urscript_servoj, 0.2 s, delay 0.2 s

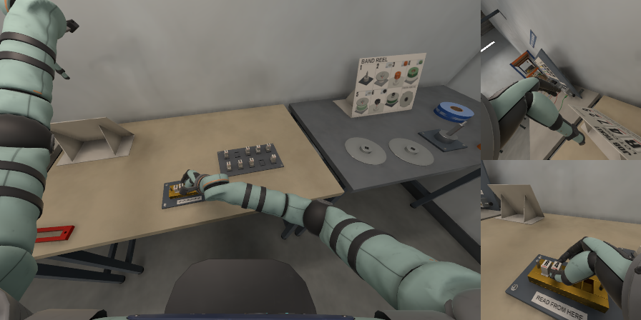R joints 48 5 -63 86 28 -54 104, 411 219 908, -12 68 -72, 98 21 3, 5, tips 13 28 104, 13 53 105, 6 38 53. L joints 77 50 -13 46 31 -116 105, 614 580 1231, 19 29 -94, -6 -95 -31, 81, tips 13 10 103, 18 -89 104, 3 -89 105. Torso joints 304. Base. Head 0 47. Camera 108 2 1428, 64 0 -77, 0 -100 0
servoj([0.8422, 0.0865, -1.1072, 1.4980, 0.4934, -0.9362, 1.8148]) # right
rq_move(238) # right
set_thumb([0.013, 0.028, 0.104]) # right
set_index([0.013, 0.053, 0.105]) # right
set_middle([0.006, 0.038, 0.053]) # right
servoj([1.3427, 0.8707, -0.2276, 0.8019, 0.5383, -2.0246, 1.8277]) # left
rq_move(0) # left
set_thumb([0.013, 0.010, 0.103]) # left
set_index([0.018, -0.089, 0.104]) # left
set_middle([0.003, -0.089, 0.105]) # left
set_torso([0.304])
set_base([0.000, 0.000, 0.0000])
set_head([0.0024, 0.8117])

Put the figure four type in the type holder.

servoj([0.8356, 0.0834, -1.1113, 1.4843, 0.4814, -0.9204, 1.8104]) # right
rq_move(255) # right
set_thumb([0.013, 0.029, 0.104]) # right
set_index([0.013, 0.052, 0.105]) # right
set_middle([0.006, 0.037, 0.053]) # right
servoj([1.3434, 0.8706, -0.2284, 0.8001, 0.5379, -2.0230, 1.8272]) # left
